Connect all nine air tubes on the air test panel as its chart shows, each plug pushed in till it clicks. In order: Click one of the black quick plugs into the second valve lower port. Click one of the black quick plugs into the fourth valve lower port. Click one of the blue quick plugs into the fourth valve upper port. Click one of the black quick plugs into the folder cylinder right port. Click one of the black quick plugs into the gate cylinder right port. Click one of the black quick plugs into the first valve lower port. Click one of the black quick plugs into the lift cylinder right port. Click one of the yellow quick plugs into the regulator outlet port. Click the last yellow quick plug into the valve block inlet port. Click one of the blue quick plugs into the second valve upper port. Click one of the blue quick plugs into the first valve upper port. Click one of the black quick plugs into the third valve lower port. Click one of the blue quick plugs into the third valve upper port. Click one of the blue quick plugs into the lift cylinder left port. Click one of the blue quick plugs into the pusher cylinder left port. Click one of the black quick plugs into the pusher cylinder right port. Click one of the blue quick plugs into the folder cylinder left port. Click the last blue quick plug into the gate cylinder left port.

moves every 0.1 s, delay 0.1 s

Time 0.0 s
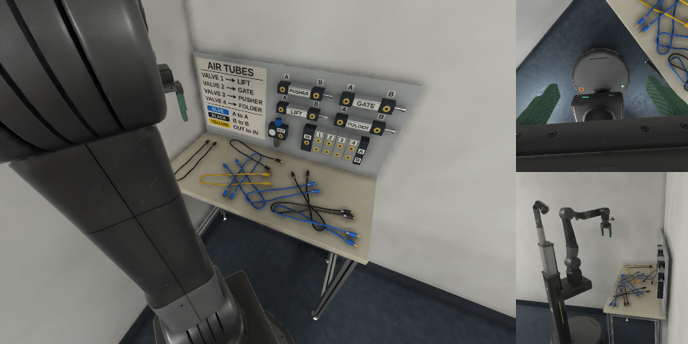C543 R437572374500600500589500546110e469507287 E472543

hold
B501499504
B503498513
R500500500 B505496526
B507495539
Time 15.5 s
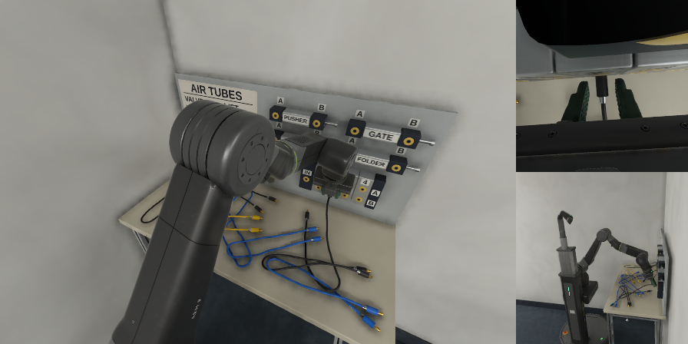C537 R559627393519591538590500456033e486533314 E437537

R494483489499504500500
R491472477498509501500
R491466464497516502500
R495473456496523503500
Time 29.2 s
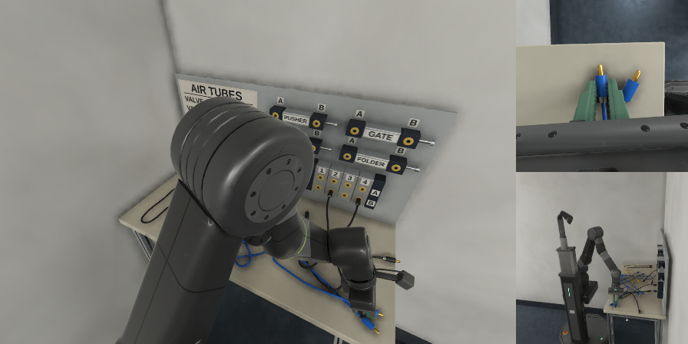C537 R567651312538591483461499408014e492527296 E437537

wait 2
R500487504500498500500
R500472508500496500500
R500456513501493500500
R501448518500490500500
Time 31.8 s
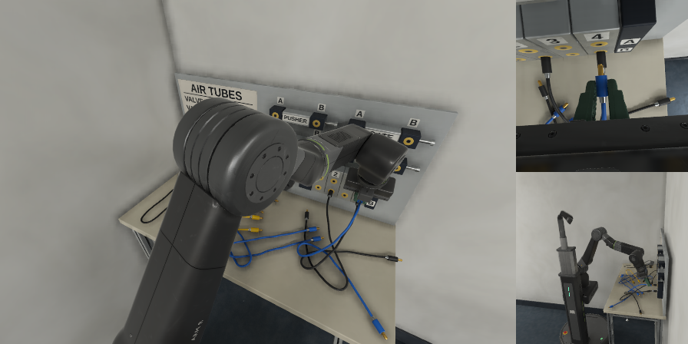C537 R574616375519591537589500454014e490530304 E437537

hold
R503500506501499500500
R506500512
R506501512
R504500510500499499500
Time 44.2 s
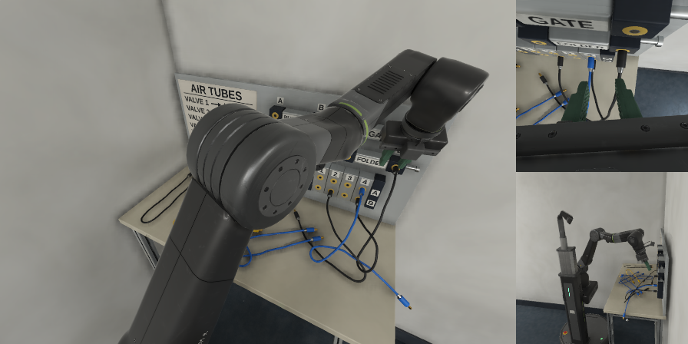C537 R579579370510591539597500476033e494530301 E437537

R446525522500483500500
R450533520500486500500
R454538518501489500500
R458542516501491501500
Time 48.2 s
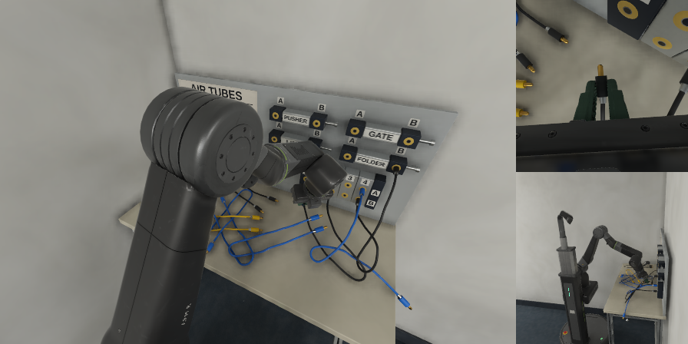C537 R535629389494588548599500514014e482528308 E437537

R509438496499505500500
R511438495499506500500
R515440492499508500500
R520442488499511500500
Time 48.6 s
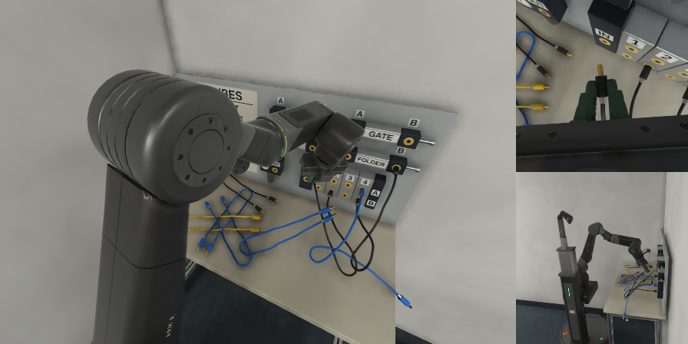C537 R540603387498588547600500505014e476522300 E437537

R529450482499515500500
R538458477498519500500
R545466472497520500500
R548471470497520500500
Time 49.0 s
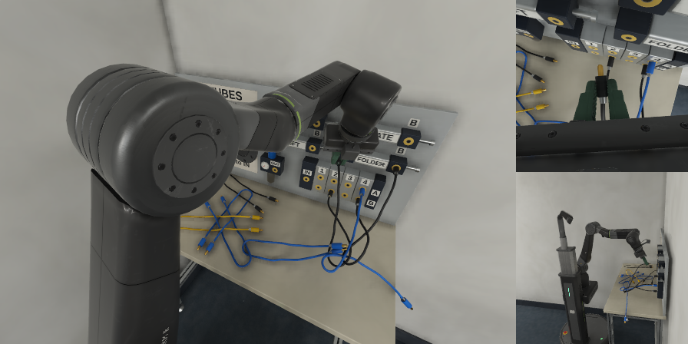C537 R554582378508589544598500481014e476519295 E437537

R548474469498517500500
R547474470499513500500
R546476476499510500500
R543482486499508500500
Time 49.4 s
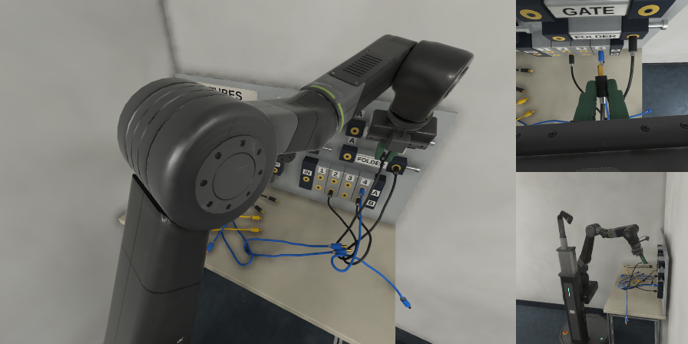C537 R575571366517591539591500459014e484522294 E437537

R532492502
R519500513
R507502512
R500500505500501500500
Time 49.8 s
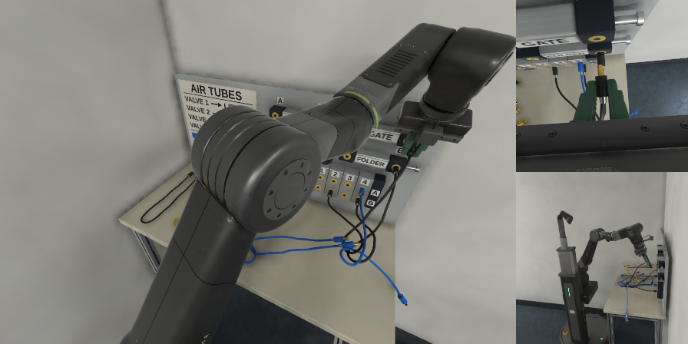C537 R588569367519591537589500455014e495530300 E437537

hold
hold
R502499506
R505499513499500499500
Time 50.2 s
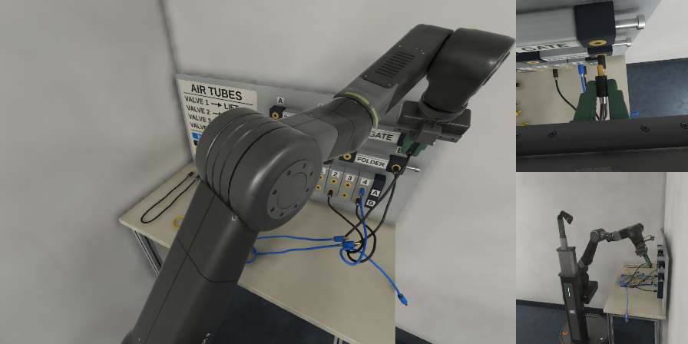C537 R588569368519591537589500454014e496531301 E437537

R505500514
R503499510
R502498506
R502498505
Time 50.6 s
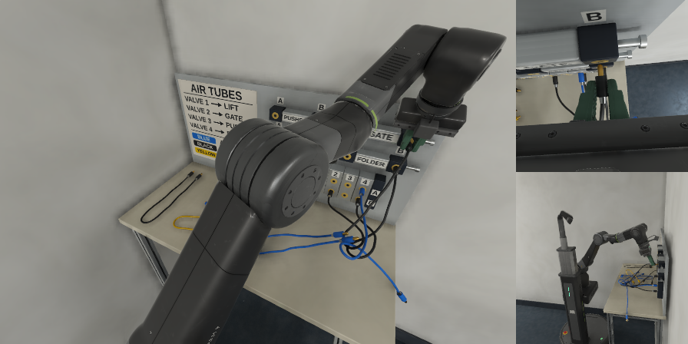C537 R590569373520591536589499454014e500536306 E437537

R501499503
hold
hold
hold
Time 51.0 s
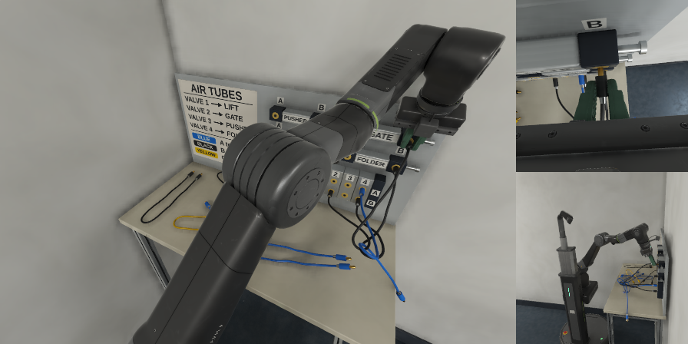C537 R591569374519591536589499454014e502538307 E437537

hold
hold
hold
hold
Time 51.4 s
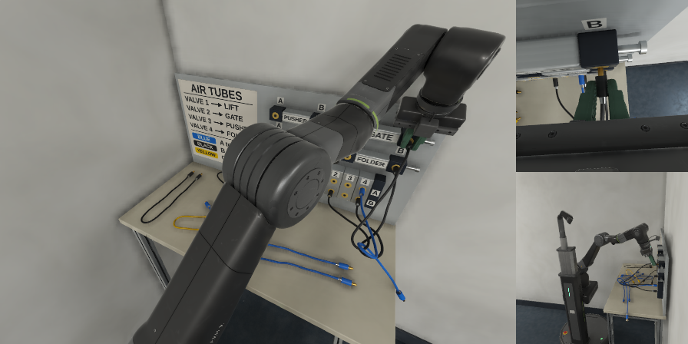C537 R591569374519591536589499454014e502539308 E437537

hold
R503499508501500500500
R507499515
R506499514501500500500
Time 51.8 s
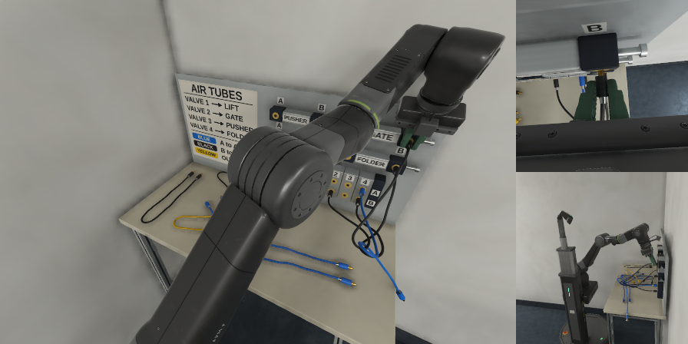C537 R592569376519591536589500454014e503540309 E437537

hold
hold
hold
R500500502
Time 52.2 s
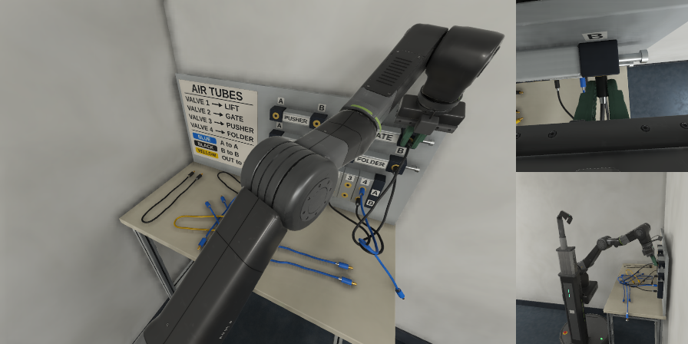C537 R593569378517592535589501454014e507546313 E437537

R498500498
R498500497
hold
R498499498
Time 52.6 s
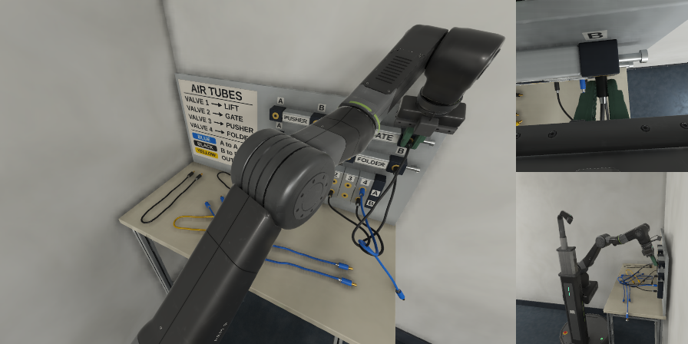C537 R592569376519591537589500454014e504541309 E437537

hold
hold
R498499498499500500540
hold
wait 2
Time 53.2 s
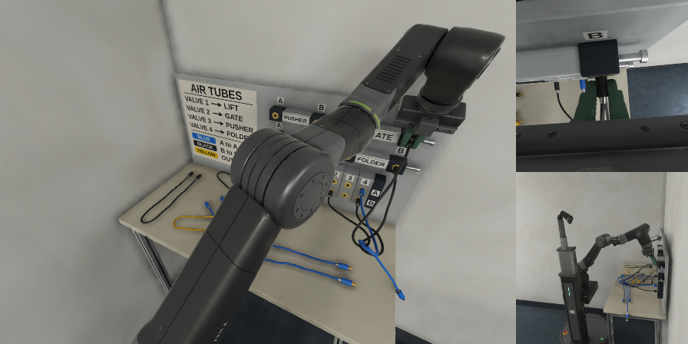C537 R592569376519591537589500454014e504541309 E437537

R498499498500500500500
hold
R498500500
hold
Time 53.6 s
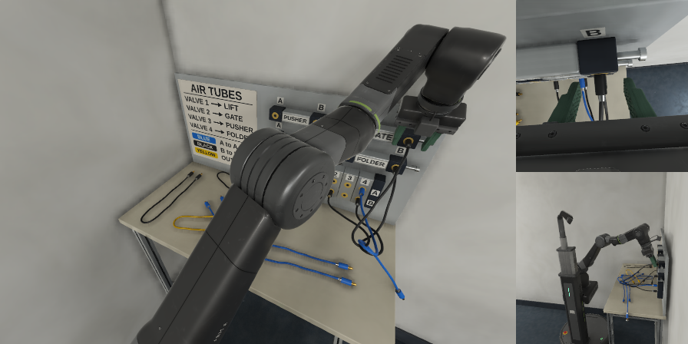C537 R592569376519591537589500454054e504541309 E437537

R496494496
R493483489
R484472484500501500500
R472465483500503500500
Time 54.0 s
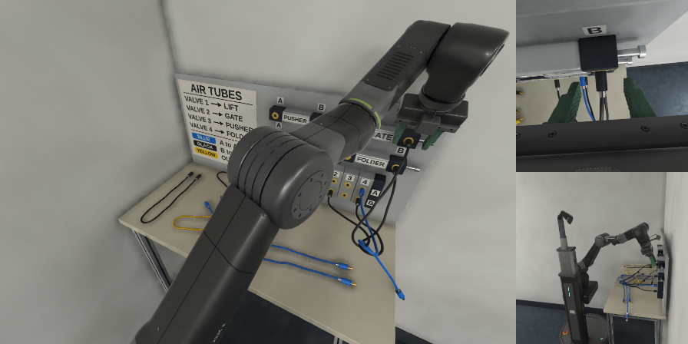C537 R591566374519591537589500454054e502539308 E437537

R459468492501505499500
R450483508501507499500
R446497521500508500500
R446504527500509500500
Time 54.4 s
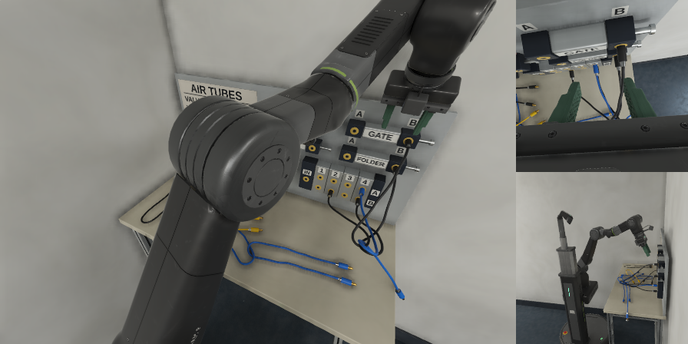C537 R576555372522590537585500448054e488527301 E437537

R447509526501510499500
R448516524501511499500
R451524523501512499500
R454531522501512499500
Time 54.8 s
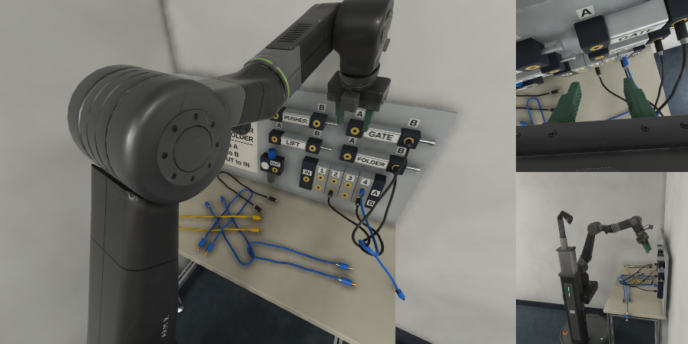C537 R554559383528590533577500436054e472520298 E437537

R457536520502511499500
R460540518502512499500
R463543517501512499500
R465545516501512499500
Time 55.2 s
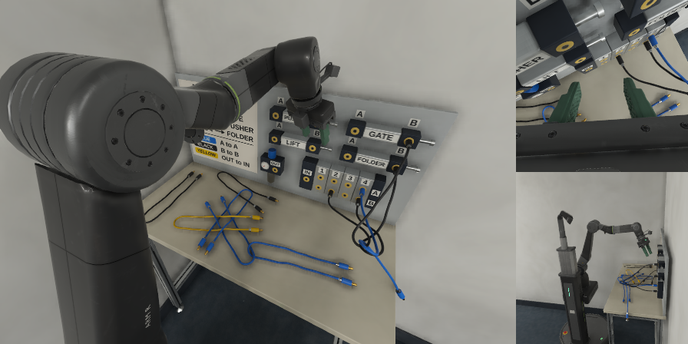C537 R535575392535589529564500423054e463518299 E437537

R467547515501512499500
R467548514501512499500
R468549514501511499500
R469548514501511498500
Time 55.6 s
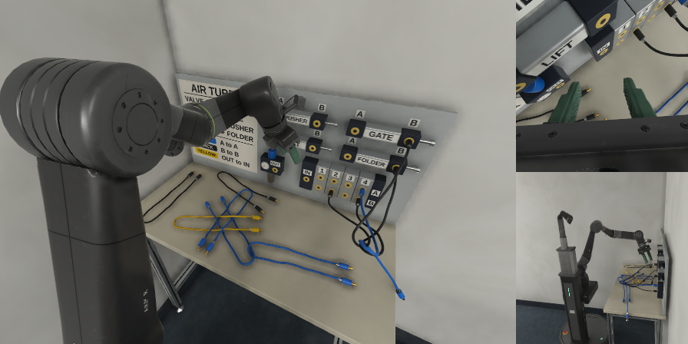C537 R521595399542588523549500413054e458520305 E437537

R470549514501512498500
R471550514501513499500
R477550513501514499500
R487549512501516498500
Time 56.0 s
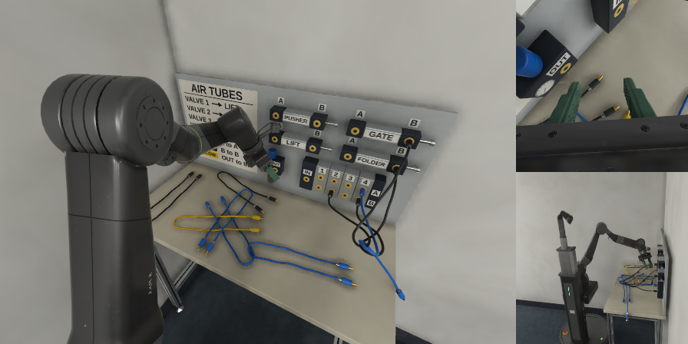C537 R509617406548586516532500405054e454526318 E437537

R495544510500516498500
R500535507500513499500
R502523504501509499500
R502510501
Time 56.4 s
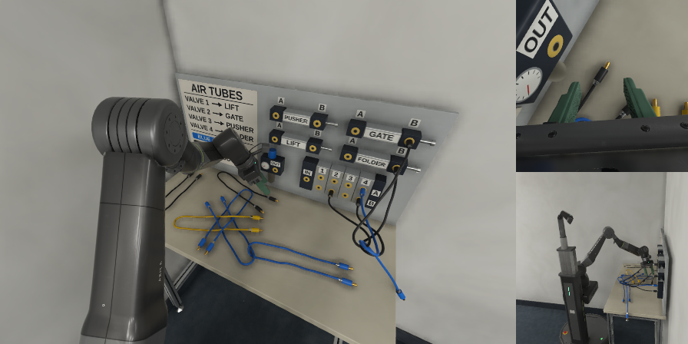C537 R505636410552585505510499401054e453538332 E437537

hold
hold
hold
hold
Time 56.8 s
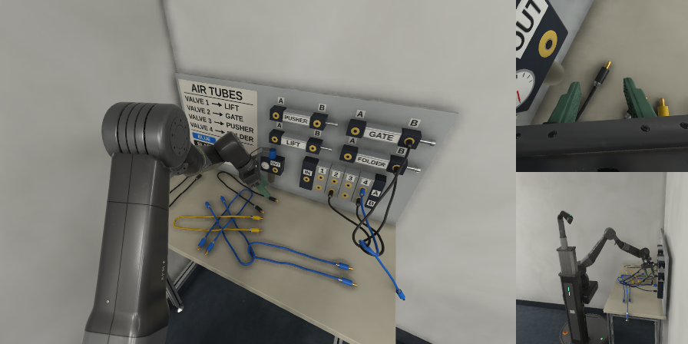C537 R506638411553585504507500400054e453540334 E437537

hold
R500499499
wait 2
R504503497500501501508
R507507494500503503500
R510512492500504504500
R511516492500504504500
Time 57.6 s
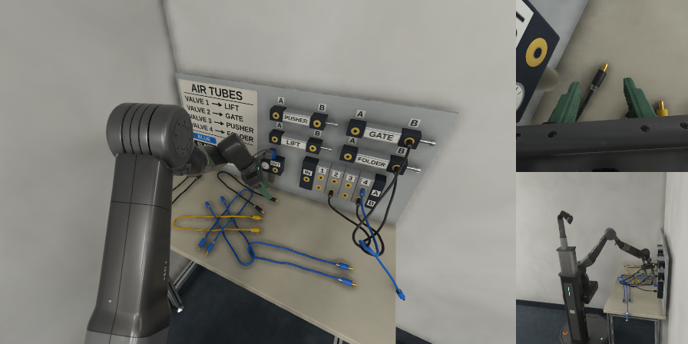C537 R508641409551586502504500400054e455540334 E437537

R509518494500503503500
R505518498500502502500
R501515499
R500511500
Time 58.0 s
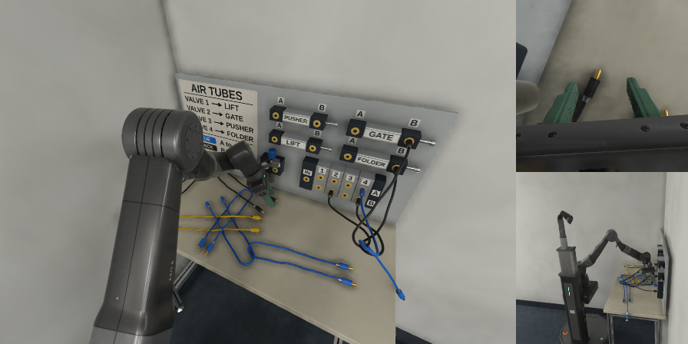C537 R511649408547588500500500400062e458543337 E437537

R500505500
hold
hold
hold
R499499499500500500460
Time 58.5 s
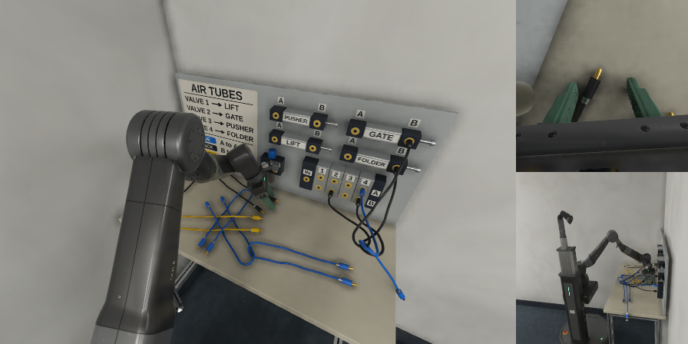C537 R511651408547588500500500400062e458545338 E437537

R499499499500500500460
R500499499500500500460
hold
R500500499500500500460
R499500499500500500475
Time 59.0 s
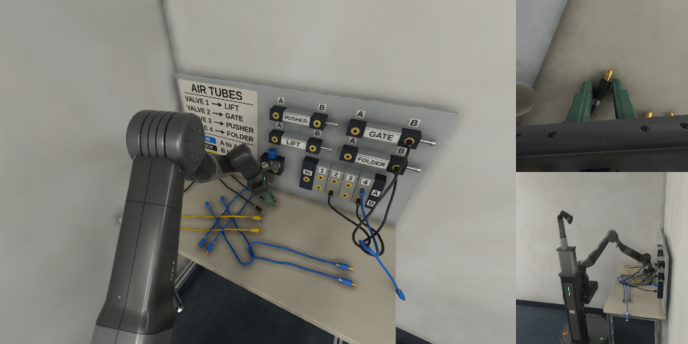C537 R511651408547588500500500400022e458545338 E437537

hold
hold
hold
hold
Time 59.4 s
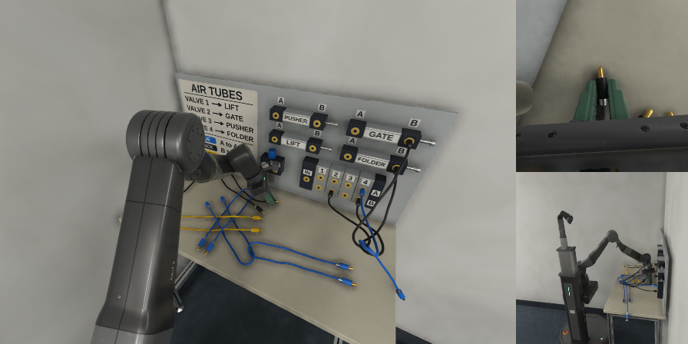C537 R511651408547588500500500400014e458545338 E437537

hold
hold
R501487495500495500500
R503472489500490500500
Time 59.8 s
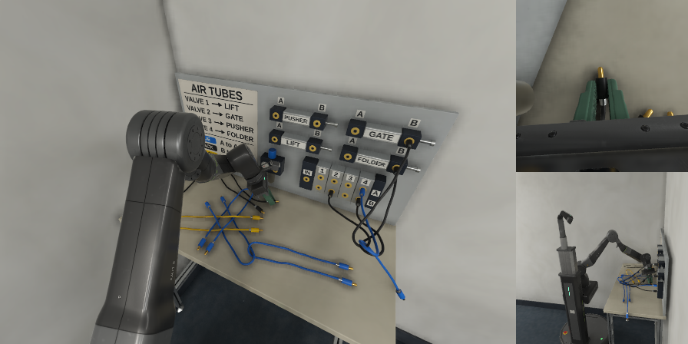C537 R511650407547588500501500400014e458545338 E437537

R506457482500483501500
R509452479500478501500
R515460479500474501500
R519474482500471500500
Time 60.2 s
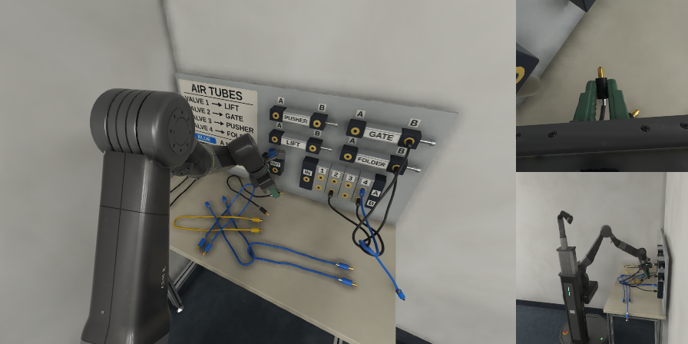C537 R514633400544589513528500404014e459532325 E437537

R522486484500471500500
R523492485499472500500
R522495487499476500500
R519496488500482500500
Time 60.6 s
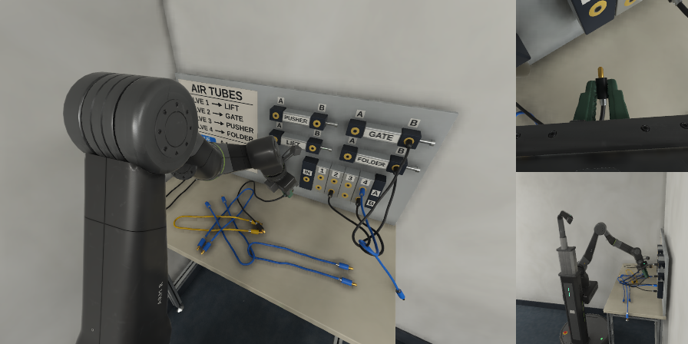C537 R524627394535589529565500424014e463524312 E437537

R517495488500485500500
R518495488499485500500
R528495486499483500500
R536496486500483500500
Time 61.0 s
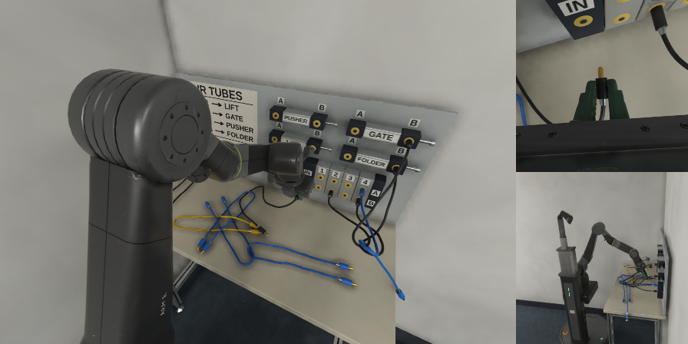C537 R533626389527589536581500441014e468523307 E437537

R532500497500488500500
R520504510499494500500
R508504511
R501501504
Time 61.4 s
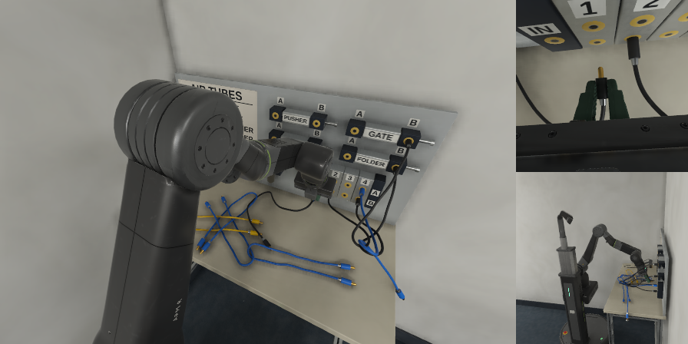C537 R544627389520590539589500454014e476526308 E437537

hold
hold
hold
hold
hold
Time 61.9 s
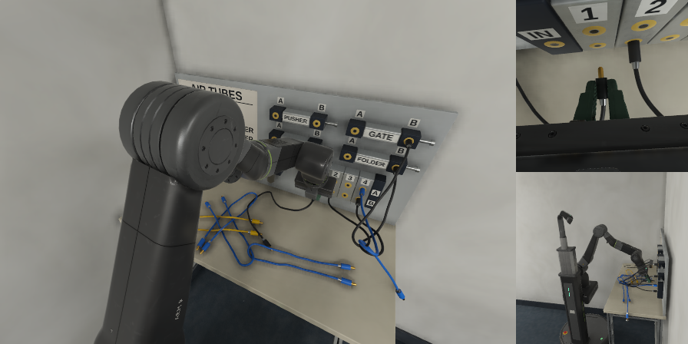C537 R545627390521589540589500454014e477526309 E437537

R498499500
hold
hold
hold
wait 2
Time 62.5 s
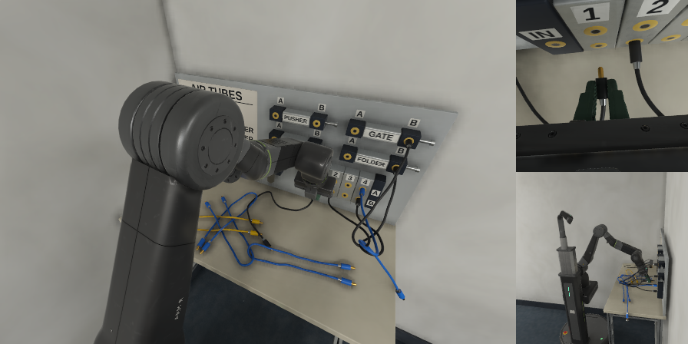C537 R544627390521589540589500454014e477526309 E437537

hold
hold
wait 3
R503500506500499500500
R506500513
